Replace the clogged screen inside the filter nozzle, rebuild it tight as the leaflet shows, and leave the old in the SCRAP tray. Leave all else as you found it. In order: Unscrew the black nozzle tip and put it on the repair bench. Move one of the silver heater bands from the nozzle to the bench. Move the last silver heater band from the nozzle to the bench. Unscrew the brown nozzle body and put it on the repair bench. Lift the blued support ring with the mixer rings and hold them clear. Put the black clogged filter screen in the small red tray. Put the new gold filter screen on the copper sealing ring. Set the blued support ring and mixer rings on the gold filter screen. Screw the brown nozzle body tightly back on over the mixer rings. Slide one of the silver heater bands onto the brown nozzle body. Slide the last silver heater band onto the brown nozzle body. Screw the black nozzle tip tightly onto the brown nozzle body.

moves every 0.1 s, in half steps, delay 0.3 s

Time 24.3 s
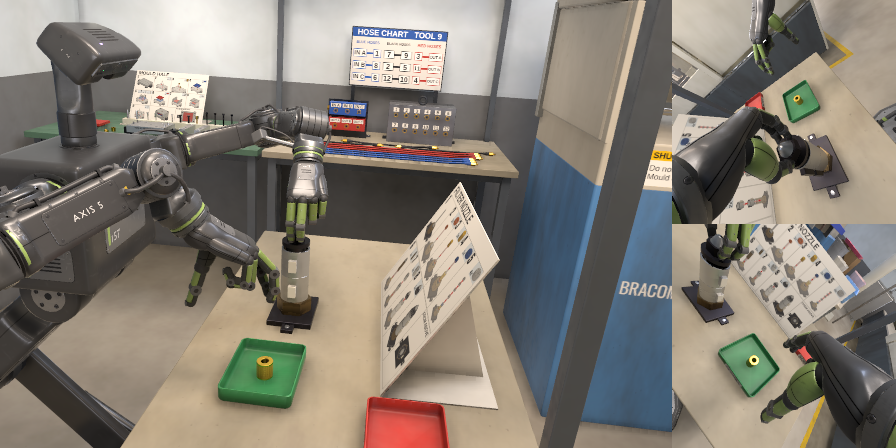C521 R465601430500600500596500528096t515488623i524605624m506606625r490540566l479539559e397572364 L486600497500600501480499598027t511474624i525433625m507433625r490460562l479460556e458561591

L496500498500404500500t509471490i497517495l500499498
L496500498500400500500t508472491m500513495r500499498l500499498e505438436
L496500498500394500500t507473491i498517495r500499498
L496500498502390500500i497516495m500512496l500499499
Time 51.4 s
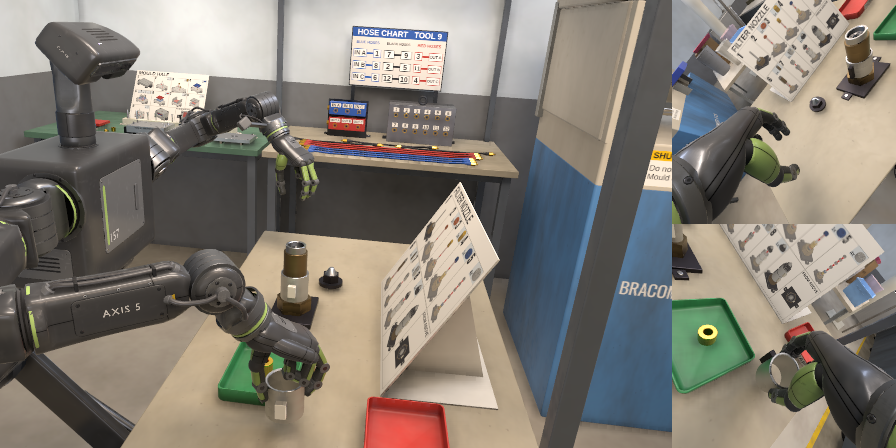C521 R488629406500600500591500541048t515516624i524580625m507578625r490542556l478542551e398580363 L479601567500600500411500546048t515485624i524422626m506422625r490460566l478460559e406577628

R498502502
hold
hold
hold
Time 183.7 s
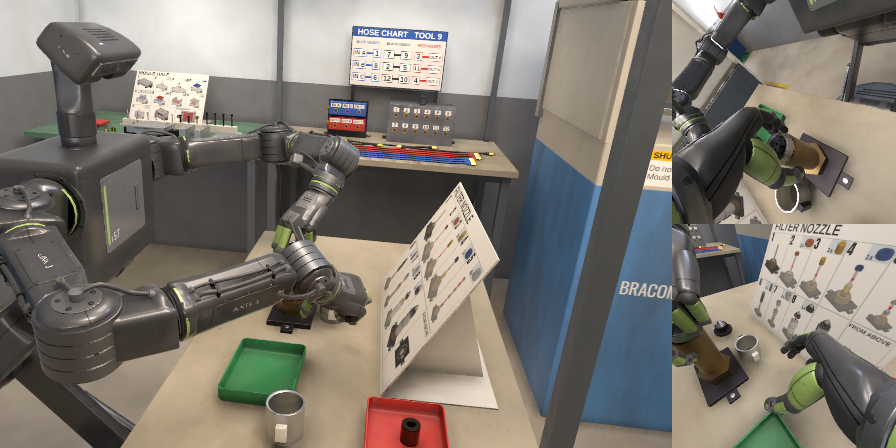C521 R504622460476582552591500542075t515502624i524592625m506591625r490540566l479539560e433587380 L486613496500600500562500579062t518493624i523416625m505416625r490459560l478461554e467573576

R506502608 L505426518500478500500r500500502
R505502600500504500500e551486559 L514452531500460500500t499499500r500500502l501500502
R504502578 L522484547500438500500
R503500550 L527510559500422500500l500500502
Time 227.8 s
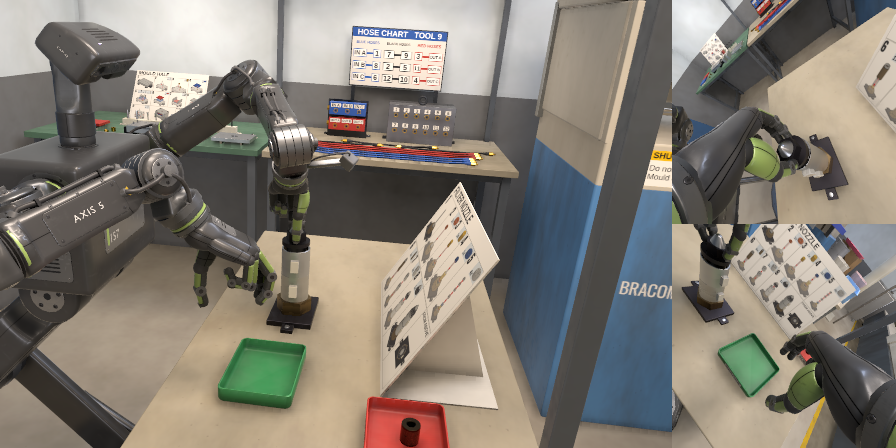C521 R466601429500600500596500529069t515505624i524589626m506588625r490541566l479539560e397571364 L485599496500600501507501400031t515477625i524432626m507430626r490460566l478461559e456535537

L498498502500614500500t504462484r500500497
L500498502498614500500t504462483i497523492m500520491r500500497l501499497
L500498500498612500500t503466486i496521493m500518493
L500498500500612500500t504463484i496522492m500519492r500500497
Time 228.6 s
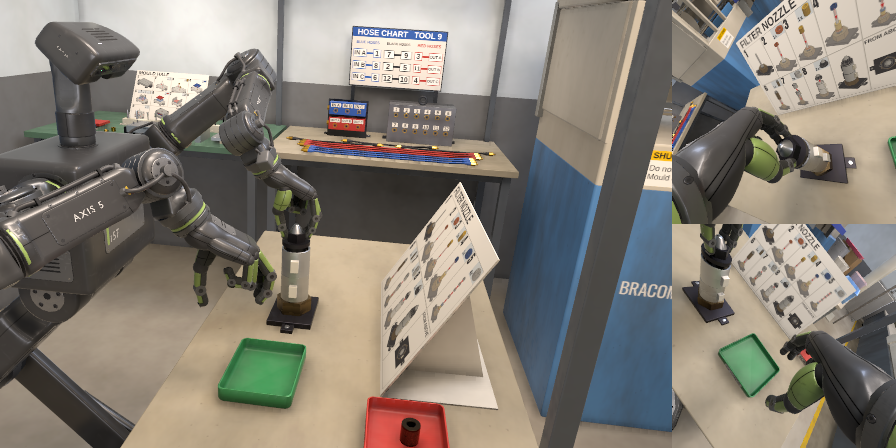C521 R466601430500600500596500529069t515505624i524589626m506588625r490541566l479539560e397571364 L485600496500600500401500484027t514474624i524432625m504432625r490460560l479460554e453534569

L496498498500594500500i498513497r500499498
L496496496500590500500t503477493i498514496m500511496
L494496496500590500500t504473491i497516495m500513495r500498499l500499500e517572527
L494496498498588500500t505467488i497518494m500516494
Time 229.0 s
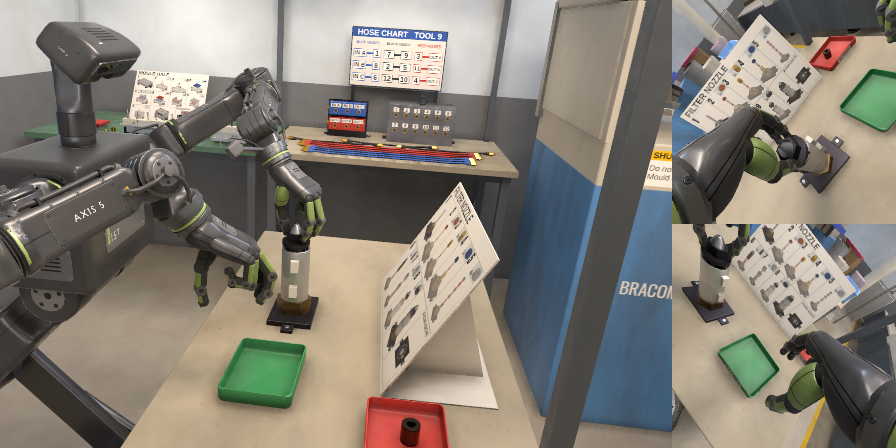C521 R466601430500600500596500529069t515505624i524589626m506588625r490541566l479539560e397571364 L486600497500600500419500559028t514475624i524432625m506432625r490459557l479460551e453545588

L496496498500590502500t506466487i497518494l500499500
L496496498500594500500
L494496498500600500500
L494496498500608500500
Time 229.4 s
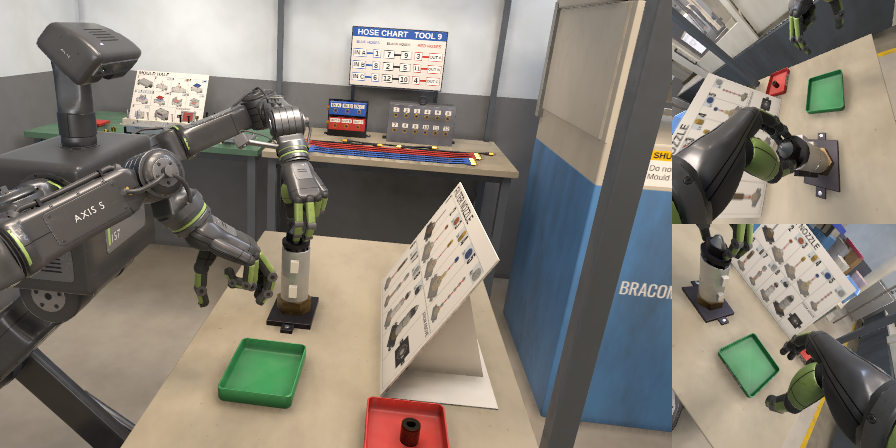C521 R466601430500600500596500529069t515505624i524589626m506588625r490541566l479539560e397572364 L486600497500600500471500596028t514475624i524433625m505432625r490457556l478458551e457559590

L494496498502612500500t505468488m500514494e542522414
L494496500502614500500t504469489i497517495m500513495
L494496500502590502500t503471490i498516495
L494494500502546502500t503472490m501512495
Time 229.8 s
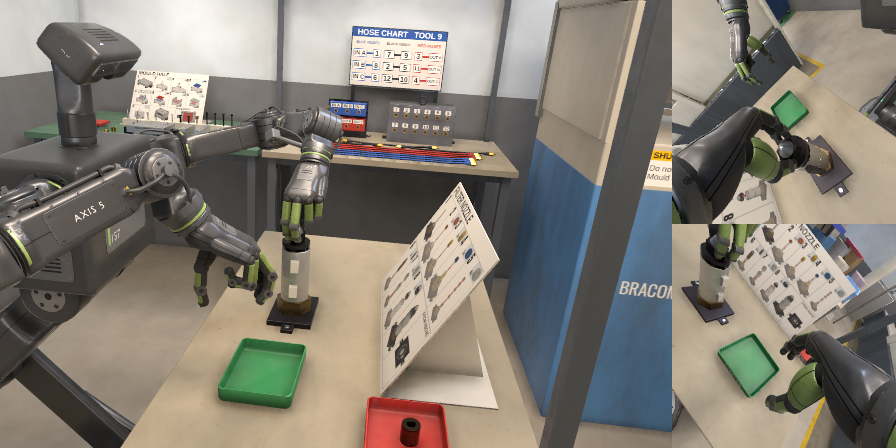C521 R466601430500600500596500529069t515505624i524589626m506588625r490541566l479539560e397572364 L486600496501600499544500590028t515475624i524433625m506433625r490457556l478458551e466568578

L494494502502514500500t502472491i498515495m501511496
Lt501473491m500510496
Lt501474492i497514496
Lt501486497i498507498m500505498
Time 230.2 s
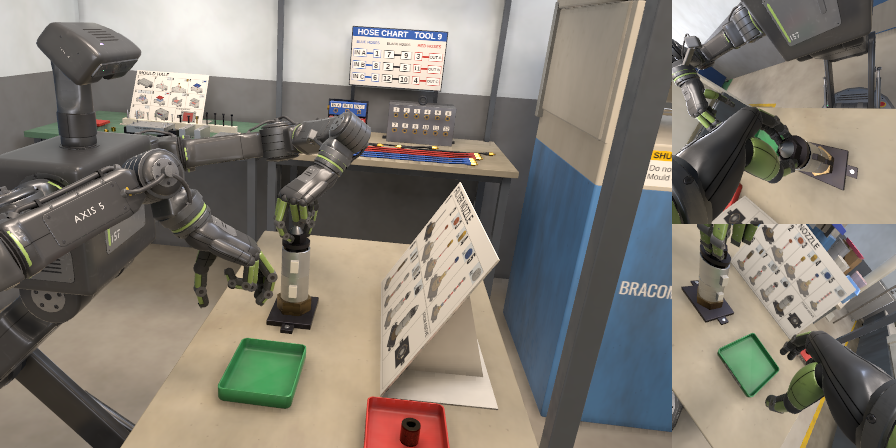C521 R466601429500600500596500529069t515505624i524589626m506588625r490541566l479539560e397572364 L486600496500600499582501557028t516476624i525433626m506433625r490457556l478458551e469569567

Lt501500500i501500500m501500500
Lt501502500i501498500m501498500
L496496502502498500500t501503500i501496500m500496500
L496498504502472500500t500508499i500490500m500489500r500501502l500501501e493492524
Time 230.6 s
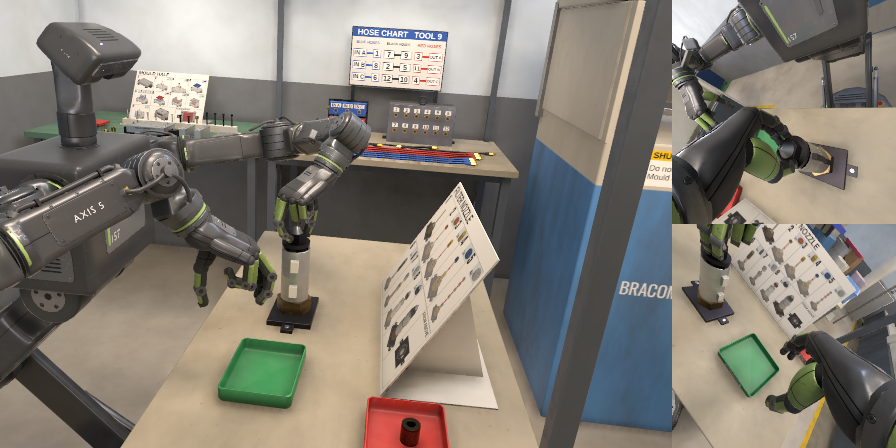C521 R466601429500600500596500529069t515505624i524589626m506588625r490541566l479539560e397572364 L486600496500600499582500557030t515477625i524433626m506433625r490457556l478458551e469569567

L498500504500430500500t500508499i499491500m500489500r500503503l500500503
L498498504500398500500m500494500r500502506l500501503e467486592
L498498504500388500500t500501500r500501504l501502506
L498498502498390500500t500498501r500500503
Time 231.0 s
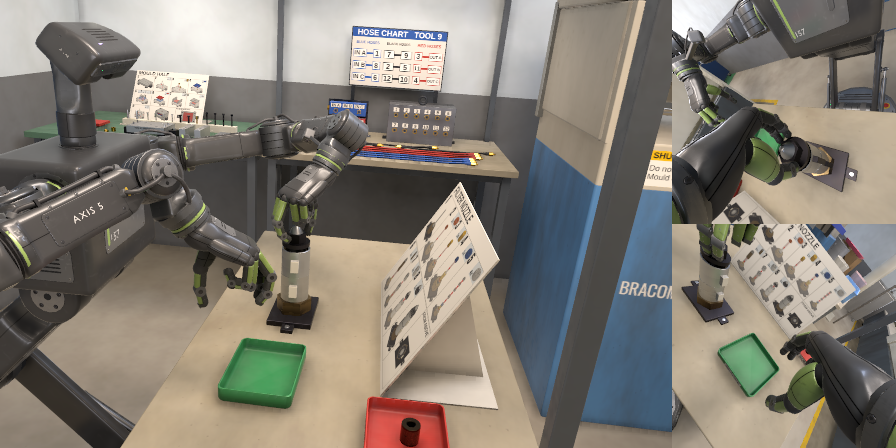C521 R466601429500600500596500529069t515505624i524589626m506588625r490541566l479539560e397571364 L485600496500600500567500575046t515485624i525424626m506423626r490458557l478459552e467568573

L498498500498398498500r500500502l500500503e459452554
L498498500498404498500t500498500r500500502l500500502e458434538
L496498502498408500500r500500502
L496500502498412500500r500500502
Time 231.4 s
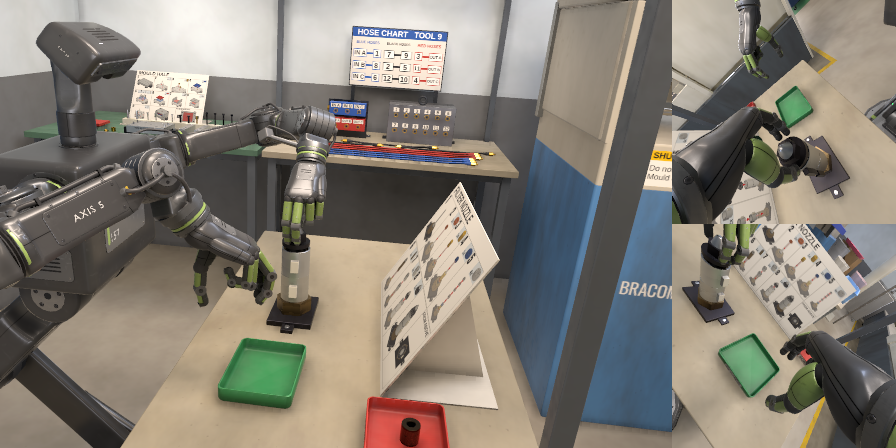C521 R466601430500600500596500529069t515505624i524589626m506588625r490541566l479539560e397571364 L486600496500600501494499600048t515485625i524422626m506422626r490459562l478460558e459561589

L498500502500412500500r500500502
L500498502500410500500l501500501e488436463
L498498500500408500500r500500501
L498498500500400500500
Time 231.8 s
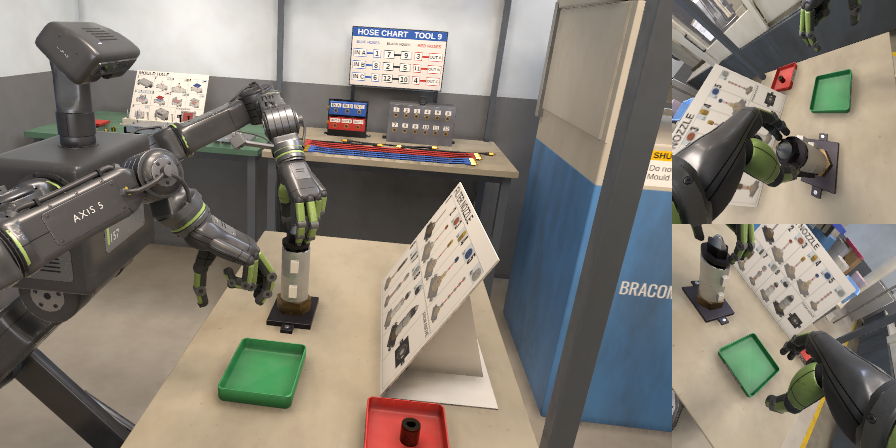C521 R466601429500600500596500529069t515505624i524589626m506588625r490541566l479539560e397571364 L485600496500600500434500575047t515484624i524422626m506422626r490459565l478461559e453548589

L498498502500390500500e503440404
L500498502500386500500
L498498502502386500500e502460384
L498500502502386500500
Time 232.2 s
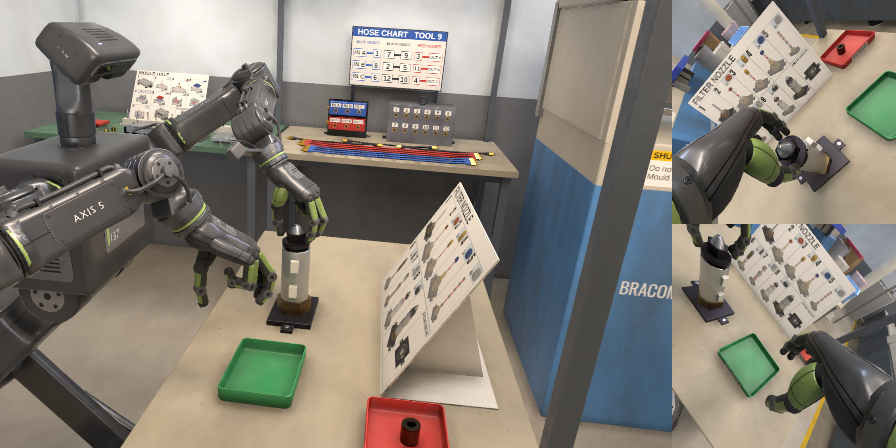C521 R466601429500600500596500529069t515505624i524589626m506588625r490541566l479539560e397571364 L485600496499600500401499512047t515484624i524422626m506422626r490459566l479461560e453536575

L498498502502386500500e498484392
L496498502500386500500e495492400
L496498500500386500500
L496498500500386500500
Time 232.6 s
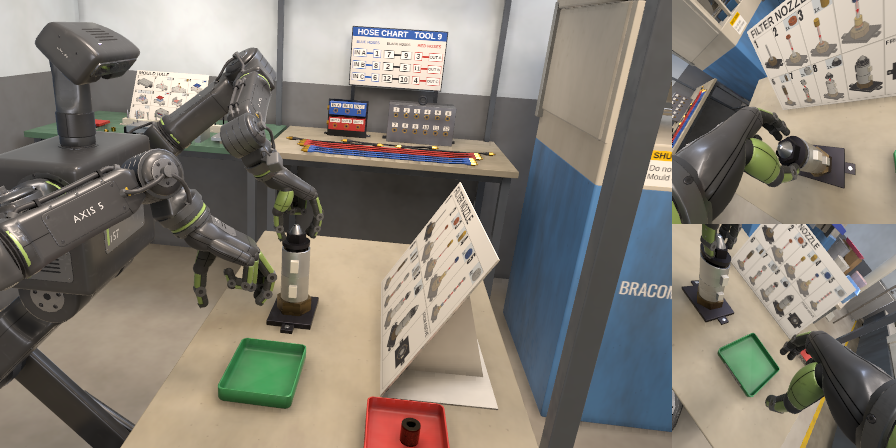C521 R466601429500600500596500529069t515505624i524589626m506588625r490541566l479539560e397571364 L486600496500600500425500434047t515484624i524422626m506422626r490459566l479461560e453530552

L498498500500396500500e530548458
L498498502500434500500
hold
hold
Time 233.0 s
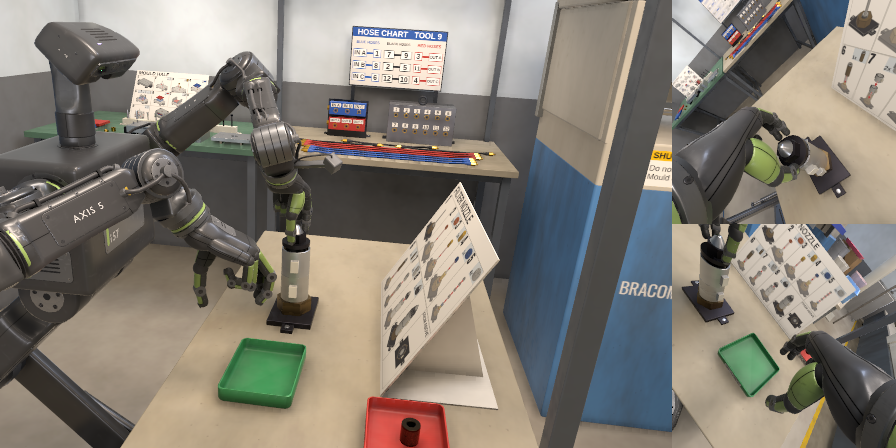C521 R466601429500600500596500529069t515505624i524589626m506588625r490541566l479539560e397571364 L485599496501600500497500400047t515484624i524422626m506422626r490459566l479461560e456534538

hold
hold
hold
Lt500488500i499512500m500512500
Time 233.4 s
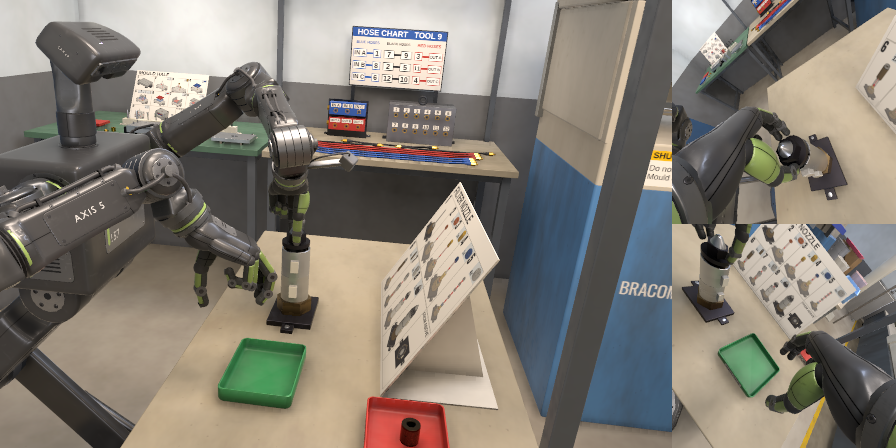C521 R466601429500600500596500529069t515505624i524589626m506588625r490541566l479539560e397571364 L485600496500600500508500400047t515484624i524422626m506422626r490459566l479461560e457536537

hold
Lt500489500i500513500m500513500
L496498502498502500500t500499500i500502500m500502499
L498500500t501486496i499508497m500508496r500500499l500500499
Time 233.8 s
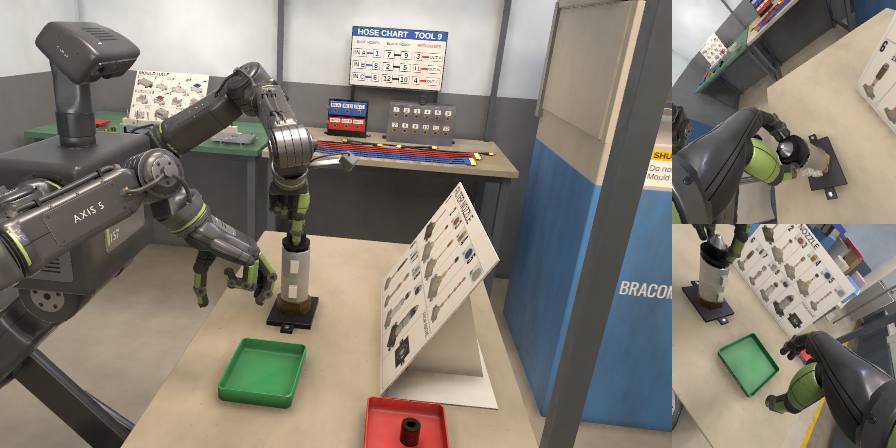C521 R466601429500600500596500529069t515505624i524589626m506588625r490541566l479539560e397571364 L485600496500600501508501400032t515477624i524430626m506429626r490459566l479461560e457536537

L498500500500508500500t502470489i498515494m500514493r500500497l500500497
L498500500500544500500t504461483i497521492m500520491e476468501
L500498502500584500500t504463484r500500497e463448518
L498498502500602500500t504463484i497522493m499521491r499500497l501500498
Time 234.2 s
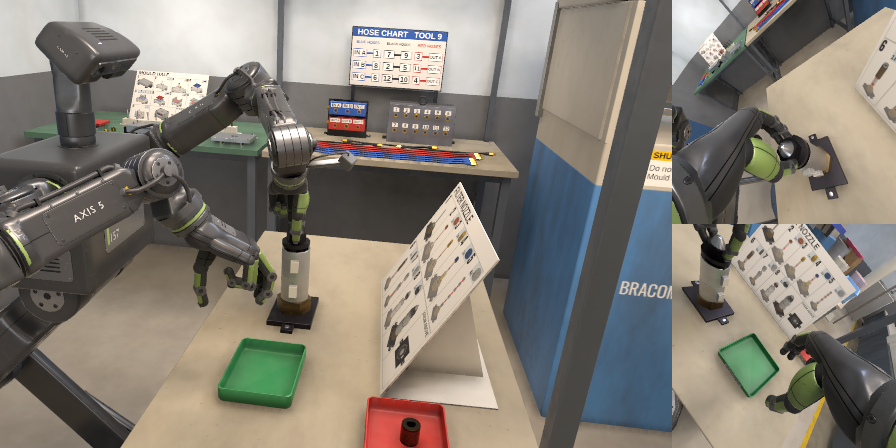C521 R466601429500600500596500529069t515505624i524589626m506588625r490541566l479539560e397571364 L485600496500600500505500400029t516475624i524431625m506431625r490459565l479461559e457536537

L500498502500606500500l501499498
L500498502500608500500r500500497l501500498
L500498502500608500500t505464484m501519492r500499497l500500498
L500498500498606500500
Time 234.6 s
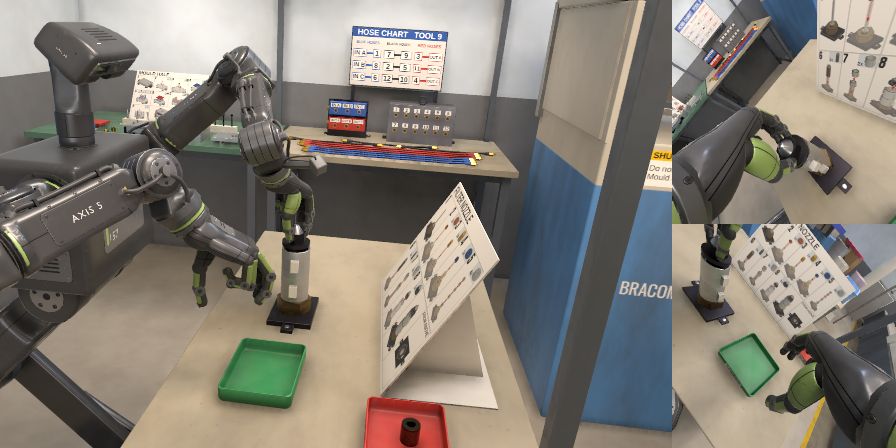C521 R465601429500600500596500529069t515505624i524589626m506588625r490541566l479539560e397571364 L485600496500600500441500419027t515473624i525431625m505432625r490460561l479460556e452528546

L500498500498604500500t506463484r500499497l500500498e499524602
L498498498500604500500
L498498496500602500500
L498498496498586500500i495522492r499499499l500499499e500546578
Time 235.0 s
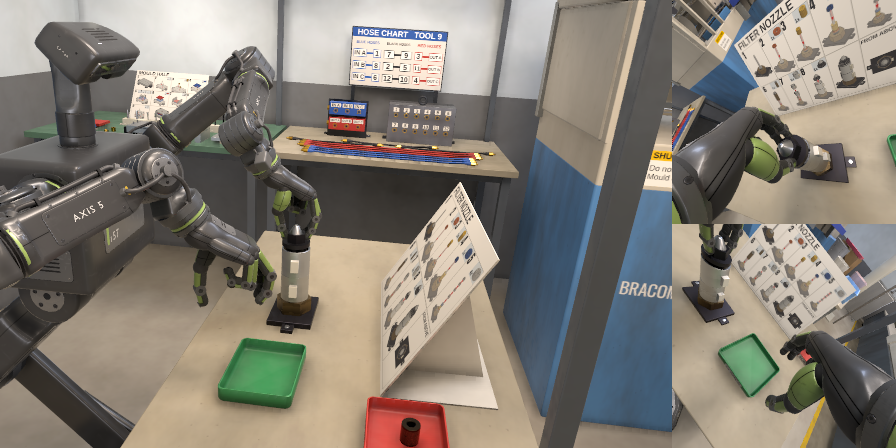C521 R466601430500600500596500529069t515505624i524589626m506588625r490541566l479539560e397571364 L485600497500600500401500485027t514474624i526432625m505432625r490459558l479460553e452531566

L496498496498570500500
L494498494500560502500
L494498492500558502500t500463483i497524492m501516493r500499499l500499499
L492496492498558502500
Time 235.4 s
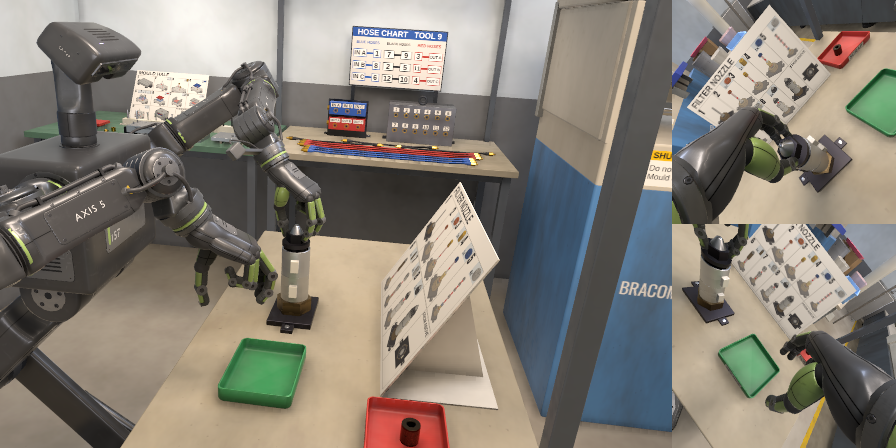C521 R466601430500600500596500529069t515505624i524589626m506588625r490541566l479539560e397571364 L486600497501600500411501546026t520474624i524431625m505434625r490458556l478459552e452540584

L489496491498558502500t495463484m501514494e505534522
L489496491498560502500e509534514
L487496491498556502500t491464484m502513494e512536507
L485496491498538502500e512526501
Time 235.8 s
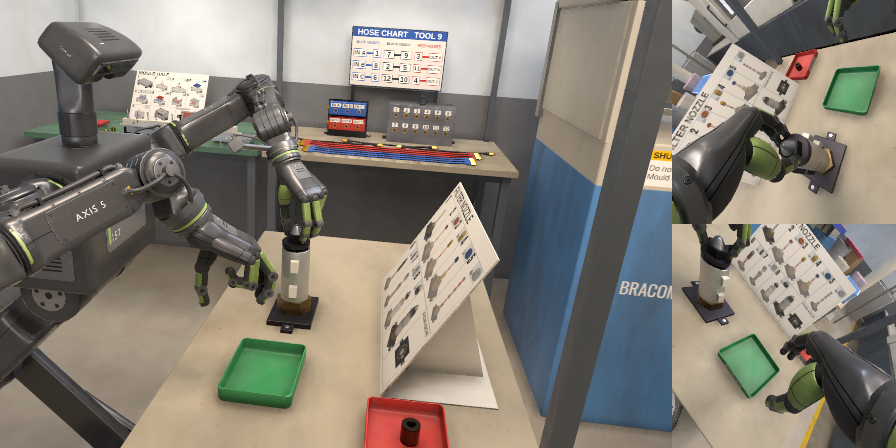C521 R466601430500600500596500529069t515505624i524589626m506588625r490541566l479539560e397572364 L487600498501600501437500578025t525473624i523430626m504436625r490457555l478458551e452548590

Lt485464484i499526491m502509495
hold
Lt481464484
Lt488470488i499520494m501507496
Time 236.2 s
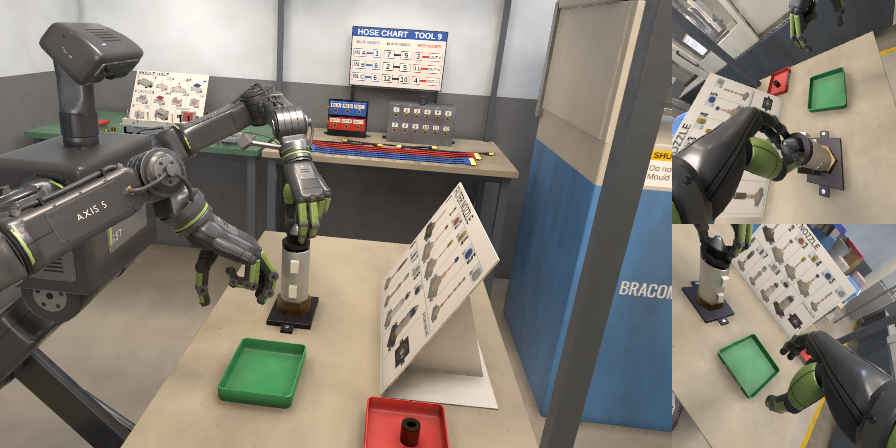C521 R466601430500600500596500529069t515505624i524589626m506588625r490541566l479539560e397571364 L488600498502600500458501591023t530472623i522430626m504439624r490457555l478458551e454552592

L486496493t494490498i500507499m501502499
L490496495t500501500i500499500m500499500
L494496498t500503500i500497500m500497500
L498496500500504504500t500505500i500495500m500495500
L498496500t492512500i501489499m501483500r500501504l501502504
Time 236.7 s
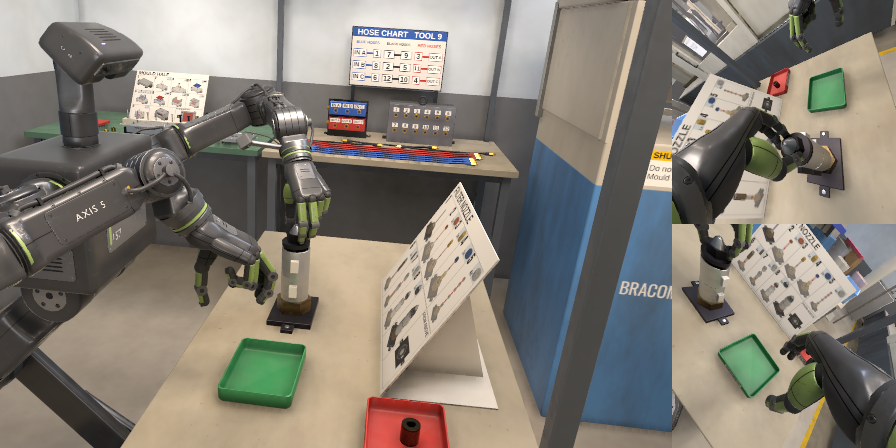C521 R466601430500600500596500529069t515505624i524589626m506588625r490541566l479539560e397571363 L488600498502600500458501591025t530473623i522428626m503439625r490457555l478458551e454553592

L498494500500500504500t489511501i501492499m502481500l500501503
L498480502t489506501i501499500m503486500r500502507l501502506
L500460504t493501500m502497500r500501503l500500503
L498436506500498500500t496499500m501503500l500500503
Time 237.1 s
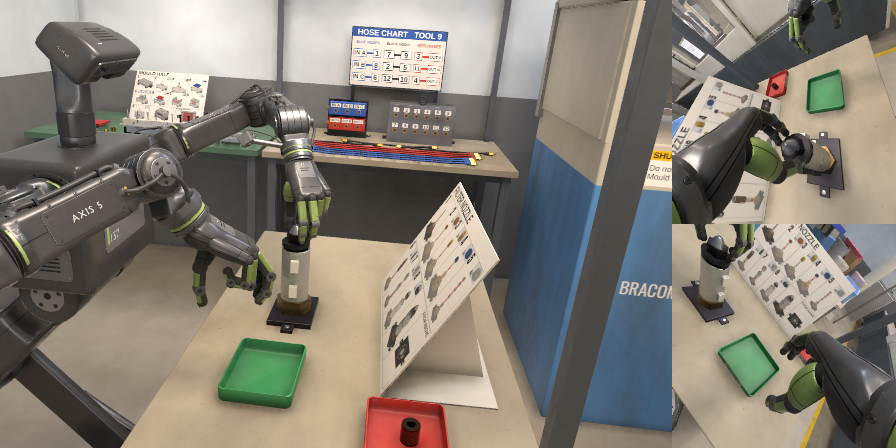C521 R465601429500600500596500529069t515505624i524589626m506588625r490541566l479539560e397571364 L487599498501600500460501591047t524484624i523419625m504424625r490458558l478460554e454553592

L495424512500496500500r500500502l500500502e484468499
L492440536502490500500t498500500r500499503l501501503
L489468563502484500500r500500502
L489498587500476500500r500500502
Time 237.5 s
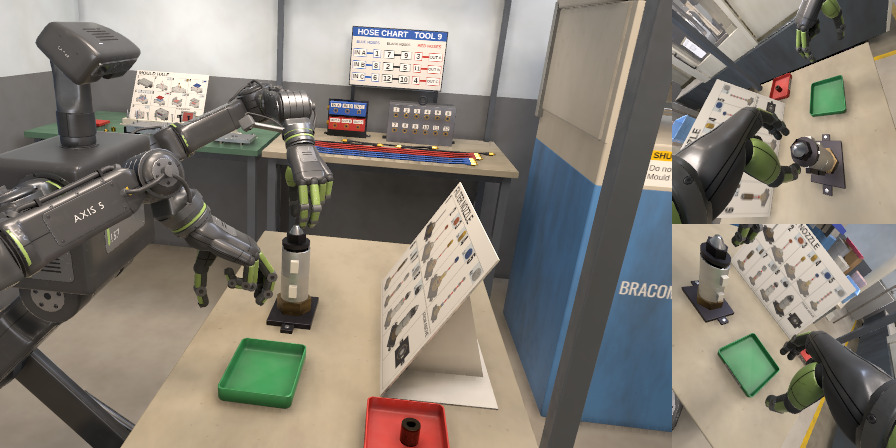C521 R466601429500600500596500529069t515505624i524589626m506588625r490541566l479539560e397571364 L487588499500600499458501591048t516485624i523422626m506422625r490459562l478460558e452549592

L487518601498472500500
L486528607500470500500e434532578
L485530605500472500500r500500501e432534570
L485530605500472500500
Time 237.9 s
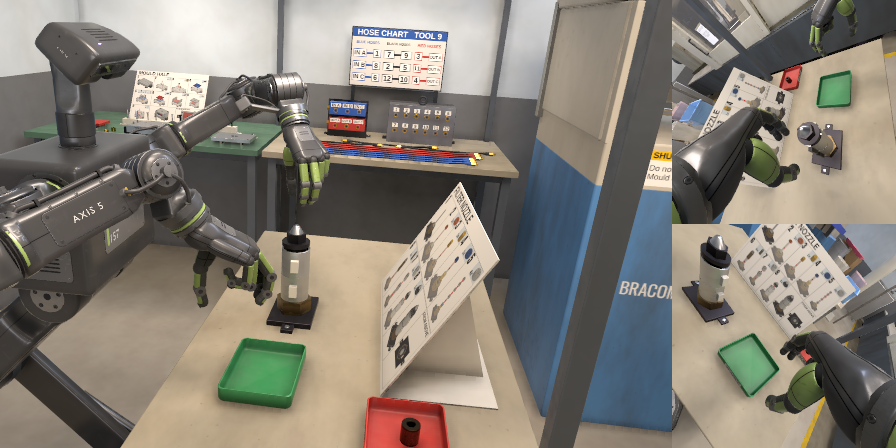C521 R466601429500600500596500529069t515505624i524589626m506588625r490541566l479539560e397572364 L485586515500600500444501583048t515484624i523422626m506422625r490459565l479461560e442551604

L485530605502470500500
L485530605502470502500
L485528603500472502500
L485528601500472500500
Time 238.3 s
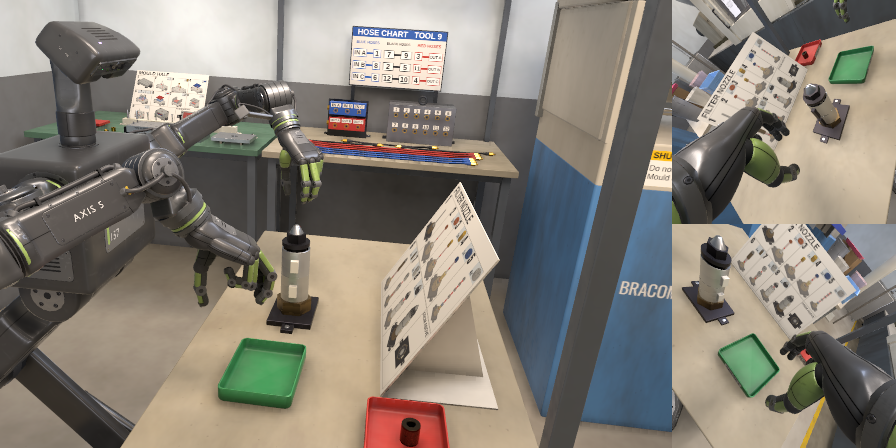C521 R466601430500600500596500529069t515505624i524589626m506588625r490541566l479539560e397571364 L482593538501600499427501569048t515484624i523422626m506422625r490459566l479461560e427561619

L487526595502474500500
L490520575502478500500
L493514550502486500500
L497506524502492500500
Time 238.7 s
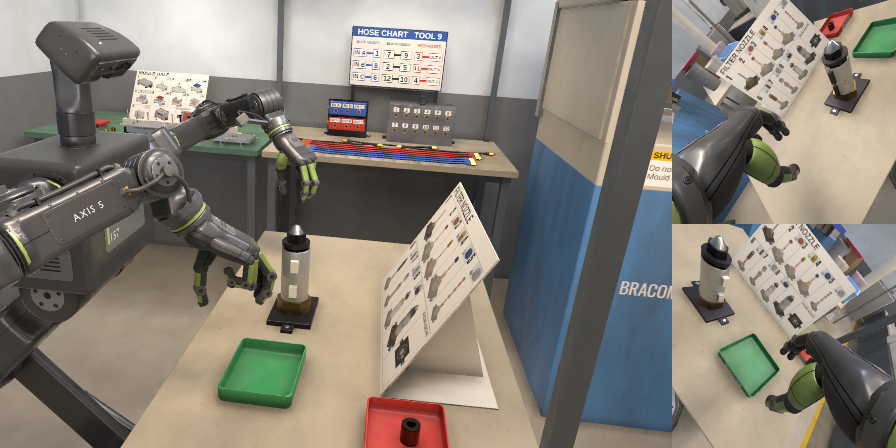C521 R466601430500600500596500529069t515505624i524589626m506588625r490541566l479539560e397571364 L479599560500600499415501552048t515484624i523422626m506422625r490459566l479461560e411574627

L500500508
hold
L500498498
hold
